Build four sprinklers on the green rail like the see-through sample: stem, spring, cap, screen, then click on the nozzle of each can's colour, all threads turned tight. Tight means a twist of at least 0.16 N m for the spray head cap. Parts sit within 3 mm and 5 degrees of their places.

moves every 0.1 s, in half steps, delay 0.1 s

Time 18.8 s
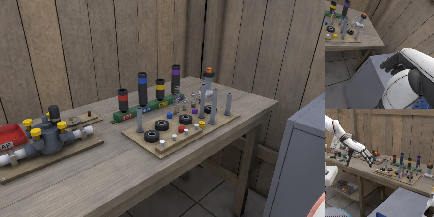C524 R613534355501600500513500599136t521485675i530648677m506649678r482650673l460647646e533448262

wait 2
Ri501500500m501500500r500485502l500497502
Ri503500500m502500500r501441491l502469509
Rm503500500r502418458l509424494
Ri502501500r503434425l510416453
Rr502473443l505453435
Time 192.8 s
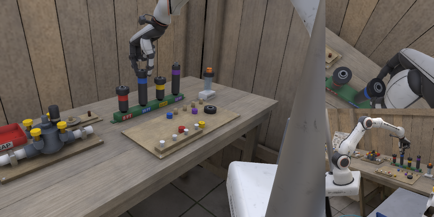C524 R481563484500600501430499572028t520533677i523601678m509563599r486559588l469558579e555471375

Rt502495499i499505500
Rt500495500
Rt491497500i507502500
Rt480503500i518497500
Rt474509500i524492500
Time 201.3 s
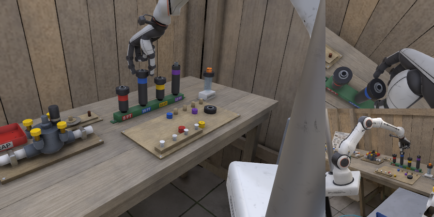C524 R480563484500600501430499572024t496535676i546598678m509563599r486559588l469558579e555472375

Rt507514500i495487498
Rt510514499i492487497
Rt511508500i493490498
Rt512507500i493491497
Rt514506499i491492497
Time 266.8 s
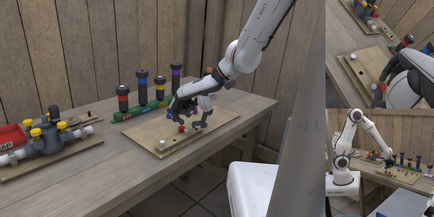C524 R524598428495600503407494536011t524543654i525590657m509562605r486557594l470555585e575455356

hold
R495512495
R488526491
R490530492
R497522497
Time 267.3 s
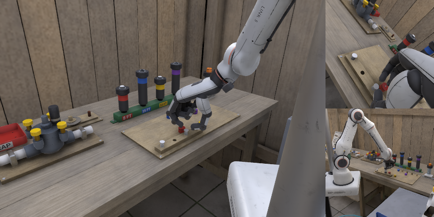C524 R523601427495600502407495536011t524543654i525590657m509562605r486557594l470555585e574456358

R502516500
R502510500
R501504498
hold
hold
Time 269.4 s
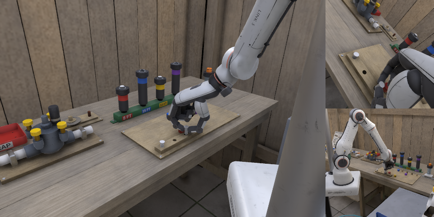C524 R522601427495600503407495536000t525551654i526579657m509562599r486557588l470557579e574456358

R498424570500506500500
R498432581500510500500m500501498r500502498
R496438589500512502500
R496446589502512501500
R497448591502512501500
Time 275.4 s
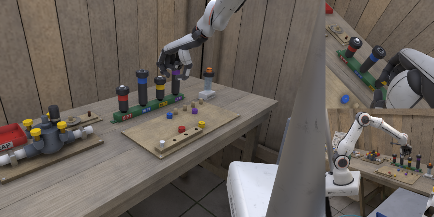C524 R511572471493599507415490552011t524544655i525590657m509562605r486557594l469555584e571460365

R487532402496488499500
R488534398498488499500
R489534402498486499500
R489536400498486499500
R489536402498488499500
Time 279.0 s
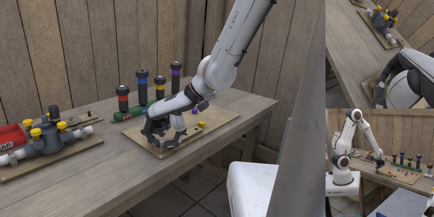C524 R502605408495600502404494528000t524550655i526580658m509562605r486557594l469555584e565456354

R502496500m500499495r500500496l501501496
R502478500t501503499i501497499m500500495r500500496
R499456504m500500495r500500496l500500497
R493436524500504500500t500503499m500500496r500500496l500501497
R488422546500506500500i500497499m500500496r500501496l500501497
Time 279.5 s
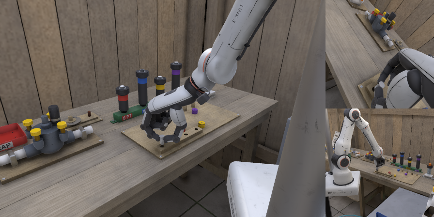C524 R501599409495600503404494529000t525550654i526580657m509562598r486557588l470557579e567454350

R485422565500510502500
R481428574500514502500m500501498r499502498l500500498
R478436581500516502500
R479440585500518502500
R479444587502520501500
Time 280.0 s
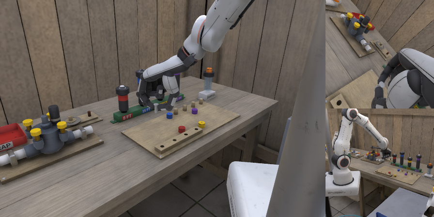C524 R495578430494600503409493541000t524550654i526579657m509563594r486559584l469557576e570453347

R476444590502520501500
R476448588502518501500
R476450590504520501500
R475452592505520503500
R473454595505520503500
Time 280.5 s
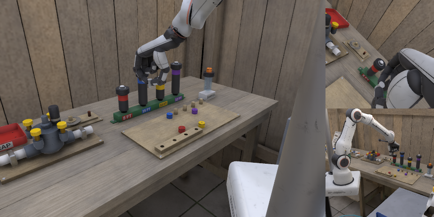C524 R489566453494600505417492555000t524550654i526579657m509563594r486559584l469557576e567456354

R475460594505520503500
R475462592505520503500
R475472586505520503500
R477480577505516503500
R484494555502510501500
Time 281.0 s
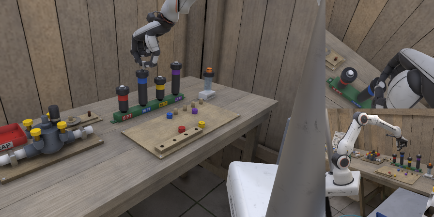C524 R483557478493599508428490569000t524550654i526579657m509563594r486559584l469557576e560463365

R491504533
R496506511
R500502500
hold
R501498496502500501500
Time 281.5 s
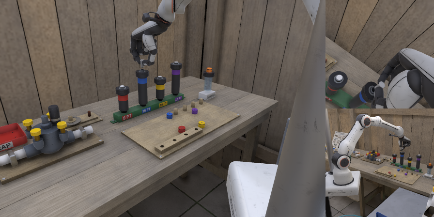C524 R481558485493599508430489571000t524550654i526579657m509563594r486559584l469557576e558468371

hold
hold
hold
R502502500
R502506500502500500500
R502508500
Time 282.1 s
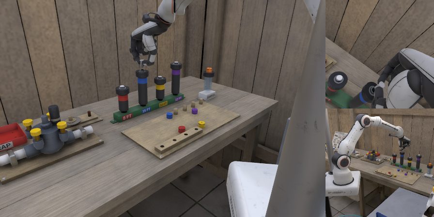C524 R481558485493599509431488571000t524550654i526579657m509563594r486559584l469557576e558467371

R501506498
R501508498
R501508498
R501508498
R501506498
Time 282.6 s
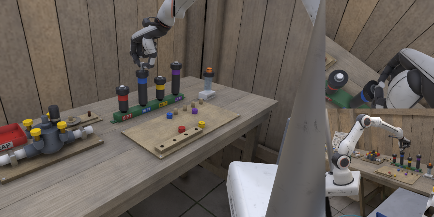C524 R481561485493599510431488571000t524550654i526579657m509563594r486559584l469557576e557468372

R503506497
R501506498
hold
R501500498
hold
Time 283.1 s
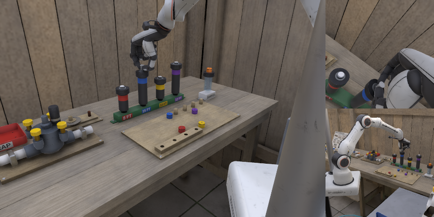C524 R481563485493599510430488571000t524550654i526579657m509563594r486559584l469557576e557468372

hold
hold
Rt501502500
R501500498t500501500i500499500
Rt500499500i500501500
Rt500498500i500501500
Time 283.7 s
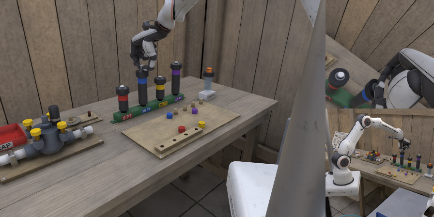C524 R481563485493599510431488571000t524550654i526580657m509563594r486559584l469557576e557468372

Rt500497500i500502500
Rt500497500i500502499
Rt500493500i499507499m500500502r500499502l500500501
Rt500491501i499508500m500500503r500500503l500500504
Rt500492501m500500503r500500503l500500504
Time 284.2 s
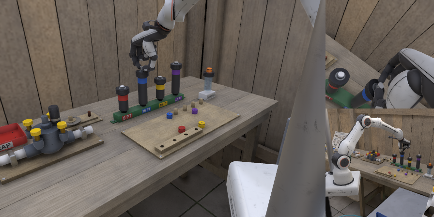C524 R481563485493599510430488571010t524543654i525588656m509563596r486559586l469557577e557468372

R501494498t500499501m499499508r500500503l500500504
R501476498t500503501r500500503
R501460498t500503500m500499505r500500503l501500502
R502454500t500502500m500500502r500500503l501500502
R502462500
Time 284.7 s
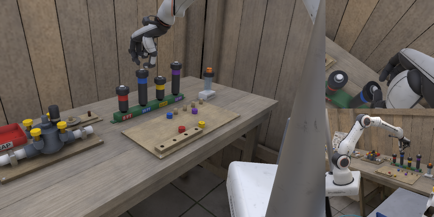C524 R481558485493599510431488571011t524543655i525590657m509561604r486559590l469557582e557468371

R501478498m500501501r500499502l501499501
R501490498
Rr500499501l501499501
Rr500499501
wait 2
Rt500499501i499501502m500500501
Rt500490511i499513514m499501514
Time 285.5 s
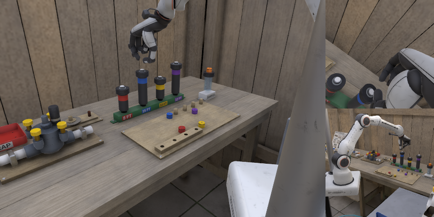C524 R481554485493599510431488571011t524544655i525590657m509562605r486557594l470556584e558467370

Rt499469521i500533521m498513544
Rt500454518i505547515m497552565
Rt498457507i507535505m500582551
Ri507517499m501559523
Rt498489498i505508498m503534502
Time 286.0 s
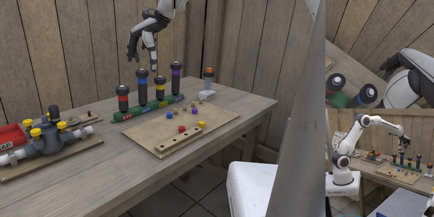C524 R481554485493599510430488571123t523492677i530643679m507629678r486557594l470556584e558467370

Rt499495499m502513499
hold
Ri501503499
R503498497t500506501i501499500m500499500
R512492491t500511501i500494500m500493500
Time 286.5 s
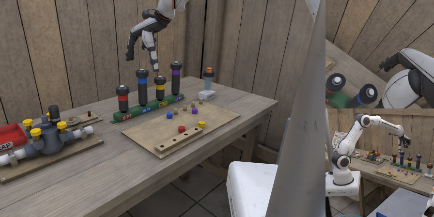C524 R481554485493599510430488571136t521484675i533646678m509649678r486557594l470556584e558467370

R525486484500498498500t500513501i500490500m500488500
R546486471500496498500t500513500i500492499m500488500
R568494455498494499500t500513500i500491499m500488500
R584502447496492499500t500513500i500489500m500488500
R586510447496492499500t500514500i500488500m500488500
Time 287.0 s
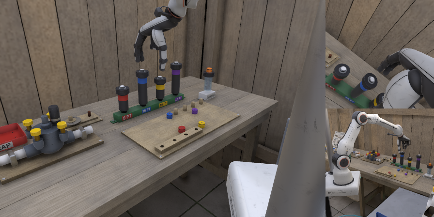C524 R492553478494599509428489569103t522506677i533631678m509632678r486557594l470556584e563461364

R588520446495492497500t500512500i500488500m500488500
R586524445495490497500t500510500i500488500m500488500
R584528445495490497500t500509500i500488500m500488500
R584534447495492497500t500508500i500488500m500488500
R580542448495492497500t500508500i500488500m500488500
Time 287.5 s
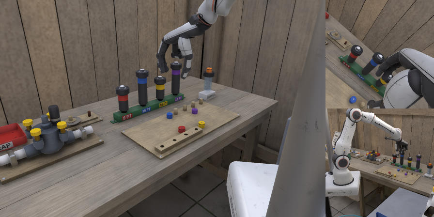C524 R517560462495600507422491562062t522525677i533608678m509609678r486557594l470556584e574454352

R578550449495492495500t500509500i500488500m500488500
R573556454495492495500t500509500i500495500m500495500
R568562457495492497500t500503500i500496500m500495500
R561572461496494499500t500503500
R552580467498496499500t500502499i500497499r500500499l500500499
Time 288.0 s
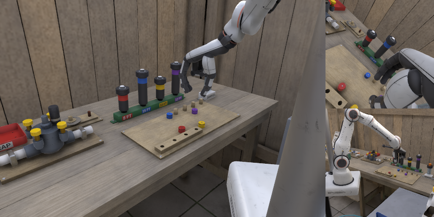C524 R534574451496600504418495557041t522535677i533597678m509598678r486557594l470556584e578453350

R538582477498498499500t499500500i501500500r500500499l500499500
R525576484t499500500i500501500r500500501l500500501
R514558490r500500501
R505540495t500501500
R501520498
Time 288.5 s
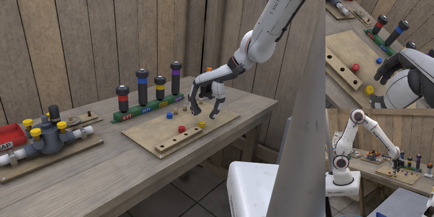C524 R542594447496600502417496556039t521536676i533597678m509596678r486557594l469556585e580456359

R501508498
R501498498
hold
Rm500499500
R495506497t500504500i500496500m500495500
R488518495
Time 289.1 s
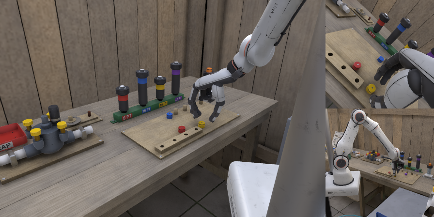C524 R542596447497600503418496556038t521537676i533597678m509595678r486557594l469556585e580457361

R490524494501500498500t500504500i500496500m500495500
R497522495t500504500i500496500m500495500
R500516498t500504500i500496500m500495500
R502510500500500502500t500504500i500496500m500495500
R502506500t500504500i500496500m500495500
